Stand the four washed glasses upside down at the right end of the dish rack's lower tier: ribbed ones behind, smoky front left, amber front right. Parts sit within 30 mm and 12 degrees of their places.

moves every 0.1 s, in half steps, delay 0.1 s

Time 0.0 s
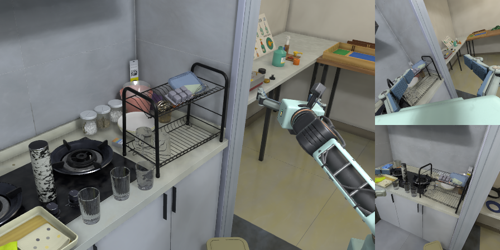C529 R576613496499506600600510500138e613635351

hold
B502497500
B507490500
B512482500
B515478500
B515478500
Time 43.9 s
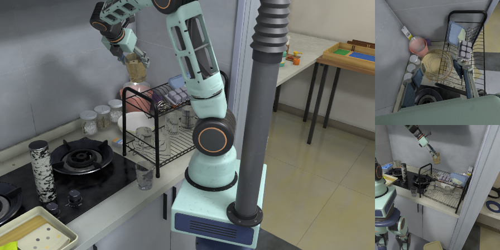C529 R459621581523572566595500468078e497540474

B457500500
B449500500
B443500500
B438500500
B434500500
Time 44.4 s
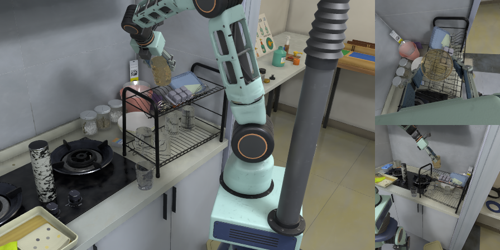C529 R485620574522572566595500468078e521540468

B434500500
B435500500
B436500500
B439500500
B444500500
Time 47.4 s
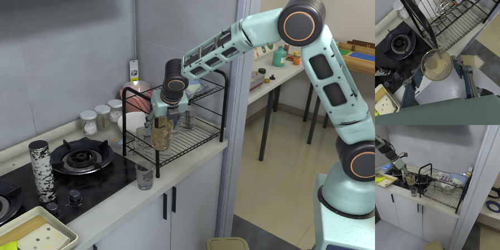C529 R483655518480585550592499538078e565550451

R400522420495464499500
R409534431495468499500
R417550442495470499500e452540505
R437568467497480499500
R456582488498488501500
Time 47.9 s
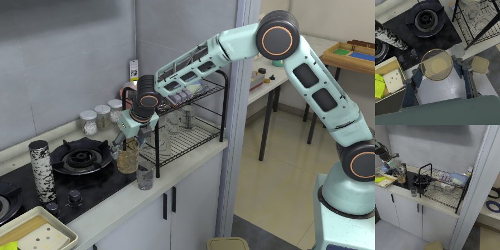C529 R458665498469587538576499565078e554559452

R472590507
R482590517
R486588520
R487582517
R494564513
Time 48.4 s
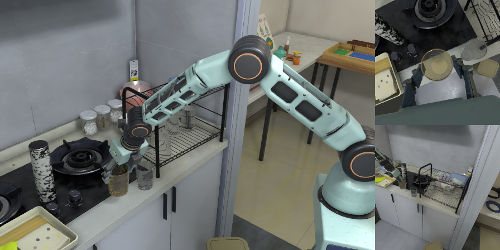C529 R451690500468588536574500567078e541574455

R500546507
R501532502
R501524502
R500512500
R500502500
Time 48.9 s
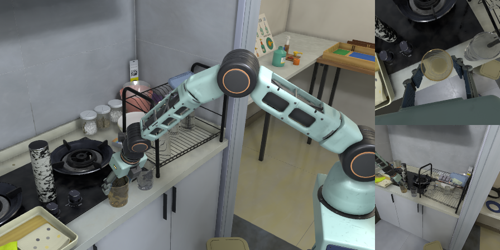C529 R450701501467587536574500567078e535582455

hold
hold
R502500499500500500515
hold
hold
hold
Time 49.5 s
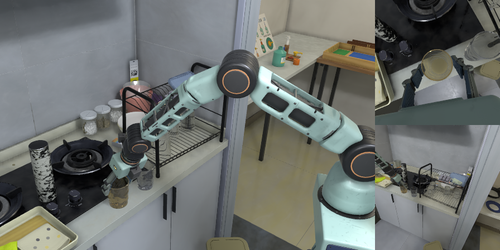C529 R450701501467587536574500567085e535583455

hold
hold
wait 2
R506482494
R514462485498502501500
R520444475495512512500
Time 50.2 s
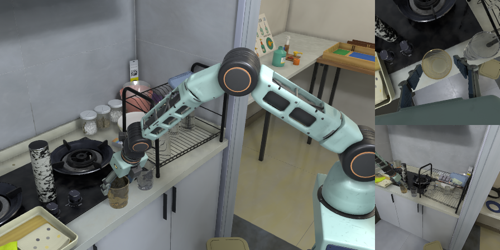C529 R451699500467587536574500567093e536581455

R523444468491524524500
R516468472481536539500
R508496479471546549500
R505508485461548553500
R504506484456546551500
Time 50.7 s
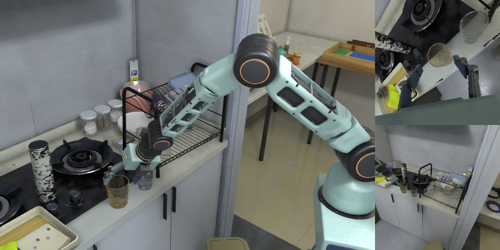C529 R455691493450580533585537538093e542570443

R505506485450544550500e508492542
R505508485444540547500e513492578
R505508485440536544500e515498598
R508510482436534542500
R511510482434534538500
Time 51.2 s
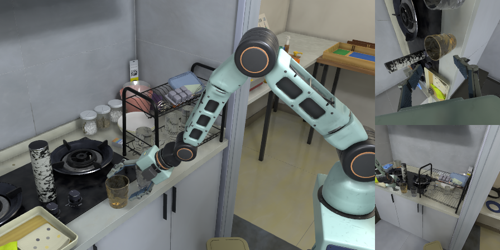C529 R457692489427565520561575476093e544569454

R513512483434534538500
R519514484437534539500
R524518486440538540500
R534524492451548543500
R542530496465556543500
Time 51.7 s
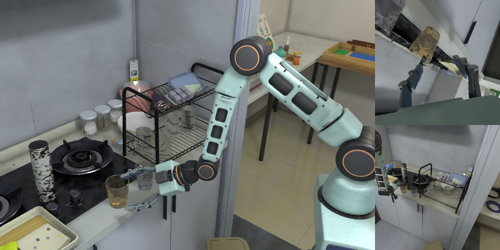C529 R463696486412544516514558420093e545579478

R540536505473560546500
R529540513474562547500
R500538523466548545500
R473536530458530543500e502602538
R466526529463516536500
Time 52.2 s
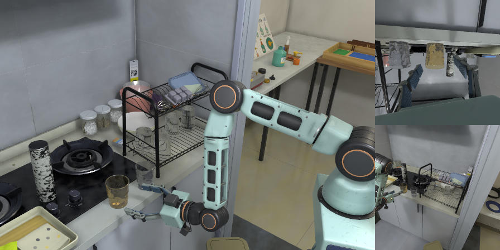C529 R468706490416518551453523415093e535610484

R472518519472508523500
R483508507485500511500
R494502501
hold
hold
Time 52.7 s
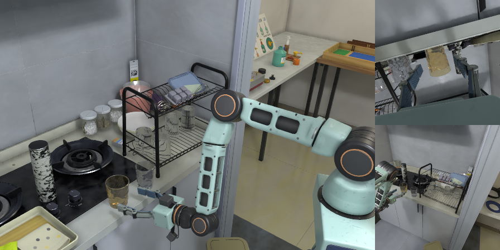C529 R463709493416514553446500416093e537620490

hold
R511498496501500502497
R517498493502500503500
R492510507508500509500
R460522526512500516500
R447526533511500519500
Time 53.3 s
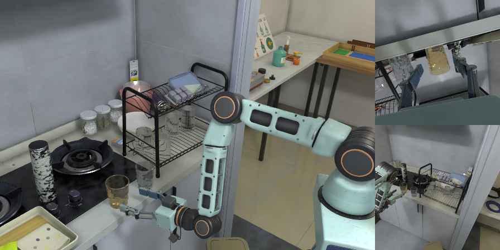C529 R464709493416510553447500415090e537623489

R451520531509500516500
R460514526506500510500
R468508521503500505500
R482504513
R493500504
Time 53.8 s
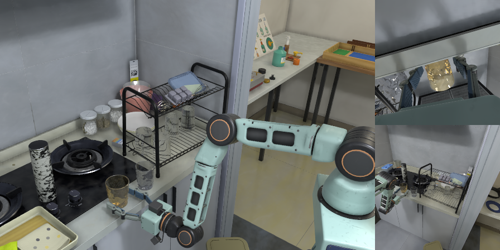C529 R452714501416495554446500416090e535637485

hold
hold
R500500500500500500460
R500500500500500500460
R500500500500500500460
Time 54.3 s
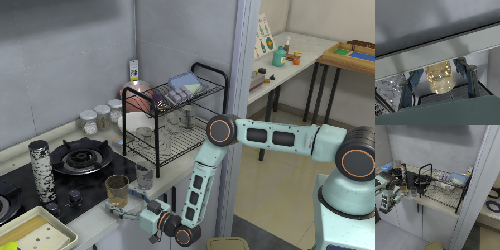C529 R451714502416495554446500416088e535637485

R500500500500500500460
R500500500500500500460
R500500500500500500490
R500500500500500500490
R500500500500500500490
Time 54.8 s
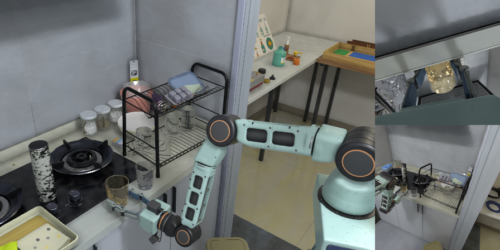C529 R451714502416495554446500416068e535637485

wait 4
R500478500
R503456498502500499500
R528440493509500495500e504440514
R559444486516502488500
R588458484524502481500
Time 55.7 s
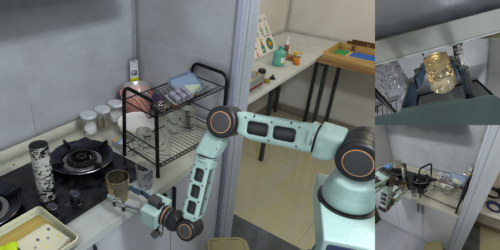C529 R454707501415496553447503416068e535629487

R608476486532502475500
R614484512543506463500
R609482543554508454500e502454492
R595482572559510447500e505450493
R585482590560510444500e504446491
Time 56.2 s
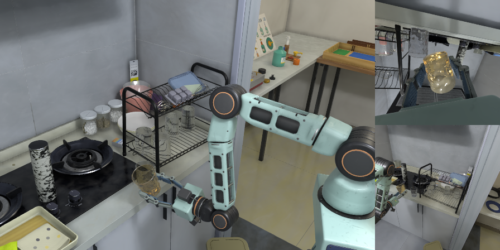C529 R482700502417503556452547426068e536613486

R577482596561508441500e504450486
R576484599560506440500e503456485
R579484600556506437500e503460482
R579482600555504436500e502464480
R579482600552502435500e501474481
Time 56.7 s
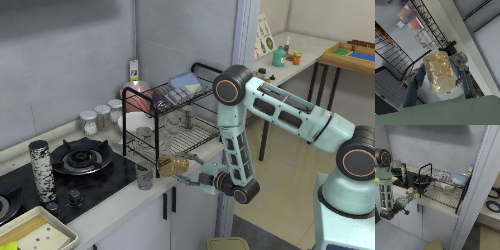C529 R501696525425513564486592465068e537600483

R577480601551500433500e498482480
R577480601550498431500e494490482
R579482600548496431500e491502484
R578484598546494432500e490514492
R574484598546492432500
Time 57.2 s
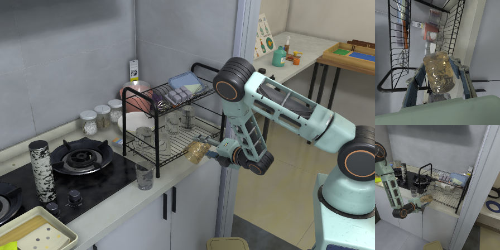C529 R525691555437525574552584515068e536596478

R569484594551490436500
R561486589555488440500
R543492574560488451500
R528496560562488464500e497624523
R516502539551490477500
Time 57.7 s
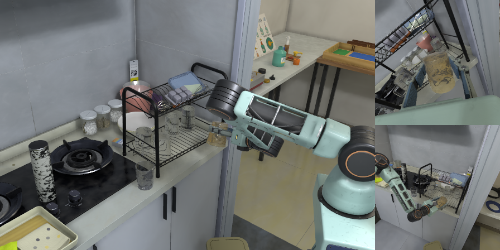C529 R542687579444521580582526551068e532614480

R511502526536494486500
R504500511518498494500
hold
hold
hold
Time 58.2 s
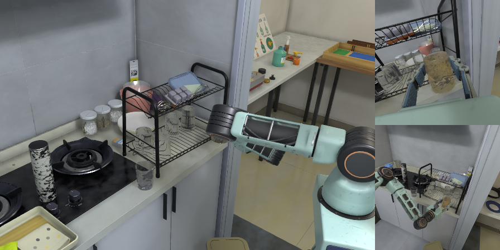C529 R545688586442505581581500558068e533631483

hold
hold
R492500514
R480500530
R469502546
R461502555
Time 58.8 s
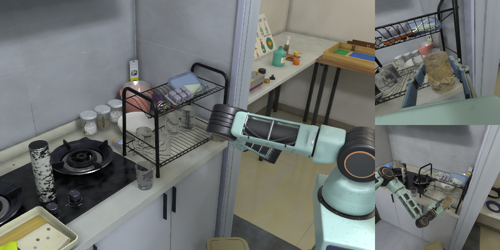C529 R542688590442505581581500558068e534631484

R457500562e512498521
R457500562e512496521
R458502559e513502522
R461508555500500500500e514512520
R470518540e515522517
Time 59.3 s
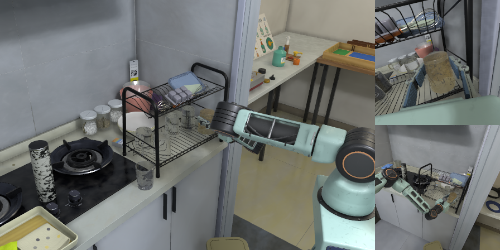C529 R530689607442505581581500558068e537631489

R484532523e513526514
R494538510e511528510
R498532504e509522511
R498524501
R500520500
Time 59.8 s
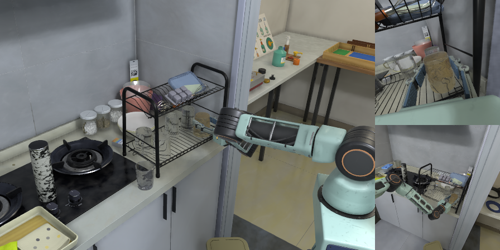C529 R527697612442505581581500558068e540637493

R500510500
R502504499
hold
hold
R500504500499500498516
hold
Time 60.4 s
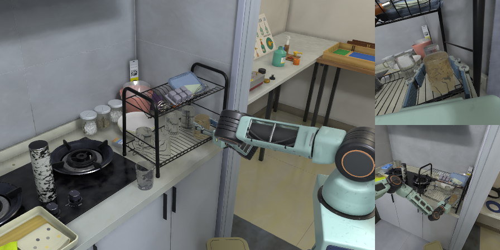C529 R526699612442504581581500558068e541640493

hold
R500498500
hold
hold
hold
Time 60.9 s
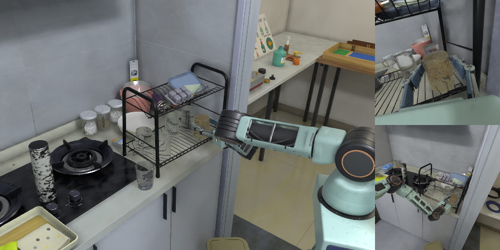C529 R527699612442505581581500558084e541640493

hold
R512498484
R525496464
R538494446
R546494432498500501500
R546488413493500508500
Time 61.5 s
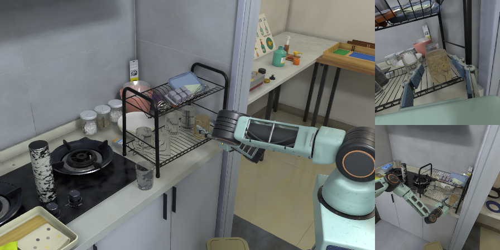C529 R533698603442505581581500558084e538638490

R534484399485500518500
R496490398467504535500e477432469
R460500403453506551500e486412476
R439506408446508559500e494410482
R432508408443508561500e500408484
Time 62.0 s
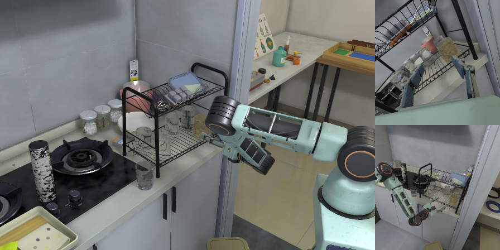C529 R533696576443511581577540549084e533624482

R430508409442510559500e506414487
R431506410444512558500e511420491
R432508412444514558500e516430495
R432508412444514558500e518440499
R434506411445516557500e518450499
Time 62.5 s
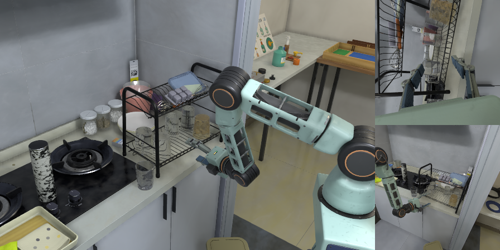C529 R515698551443521579541591505084e534602478

R432508408445520557500e515458498
R434508411447524556500e511474498
R433508409451526559500e503486498
R434510407454530559500
R437510407460532558500
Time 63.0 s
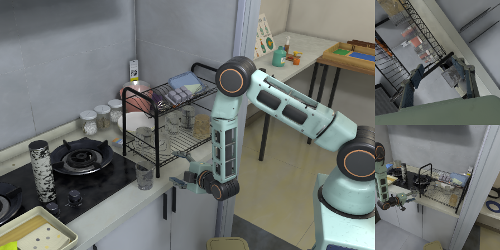C529 R497700526446529579483588456084e537593478

R438512406469538562500
R443514415480544560500e463574468
R451518431484544565500e464590470
R459522461488540567500e471594475
R466526501488530567500e486582496
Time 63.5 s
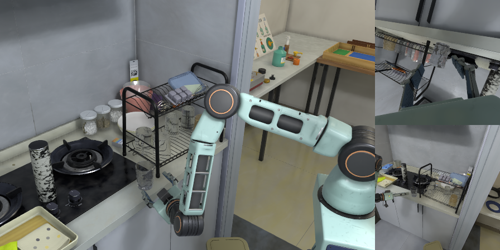C529 R482704504464521591422547458084e530608471

R473528532487518565500
R483522542491508552500
R489516532492502535500
R496508516497500518500
R500502507
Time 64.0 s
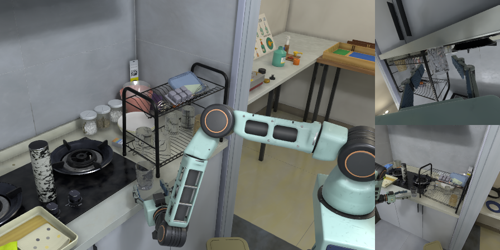C529 R476710510469514594405503468084e529623473

hold
hold
R500494493500500500497
R499492494503500501500
R491504517511500503500
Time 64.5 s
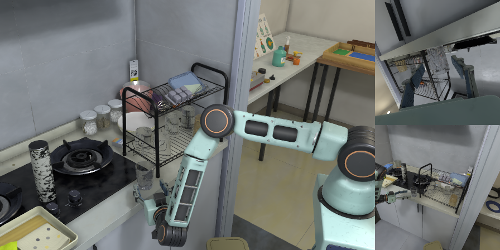C529 R476709510469513594405500468081e529624473

R485520546519500505500
R479524556520498507500
R480520553517498506500
R485512546512498505500
R489508537505498501500
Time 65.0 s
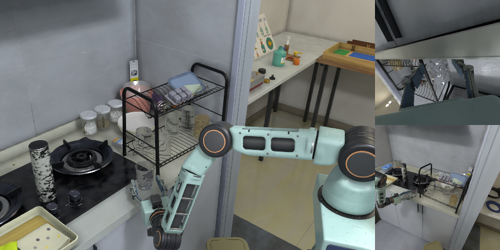C529 R472714523469497595405500469081e529636471

R493502520
R499500505500500500500
hold
hold
R500500500500500500460
R500500500500500500460
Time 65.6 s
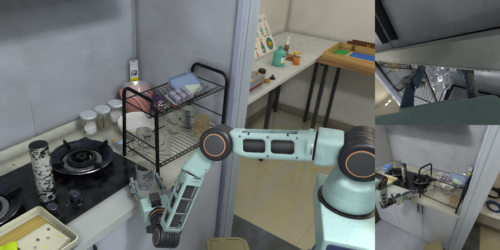C529 R471714526468495595405500468081e529639472

R500500500500500500460
R500500500500500500460
R498500501500500500490
R498500501500500500490
R500500500500500500490
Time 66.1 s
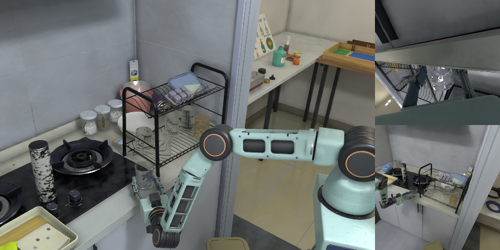C529 R471714526468495595405500468062e529640471

hold
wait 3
R500480500
R503458498
R522440482499500498500
R546438464498500492500
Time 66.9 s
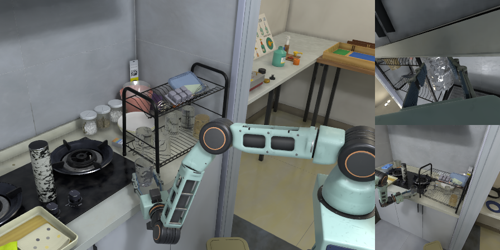C529 R472709526468496595405501468062e529635472

R569448464504498472500
R586462477512496453500e507432508
R580476506522492439500e509454511
R568484532529488427500
R558488547533488425500
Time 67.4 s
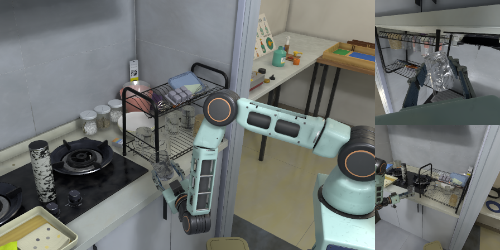C529 R491698521461501592416540464062e530614475

R554486552536488426500
R551486551537488428500
R551488551537486428500
R549488552538486429500e498494489
R551488551540486430500e497504490
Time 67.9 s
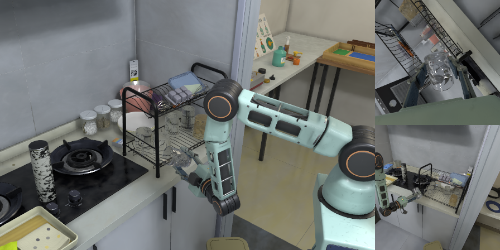C529 R505695535449502586470593480062e530607472

R551488551544486433500e492518486
R551488551547486433500e489528485
R549488552548486435500
R548488551547486438500
R548488551551486436500
